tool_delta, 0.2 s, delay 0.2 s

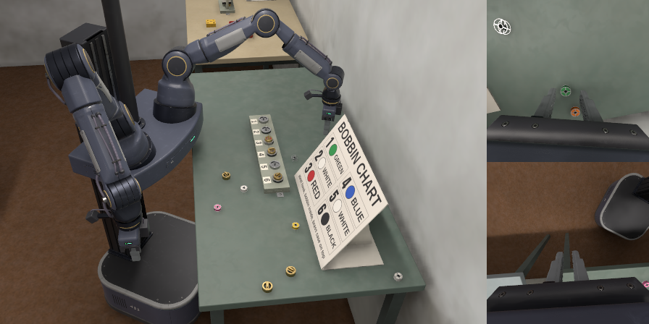R -281 992 797, 0 100 0, -11 0 99, 15. L 327 1086 1487, 0 100 0, 22 0 98, 41. Base. Camera 1155, 0 65 76, 100 0 0

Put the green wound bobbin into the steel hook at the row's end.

R500500500 L483496501499500502500 B500500500
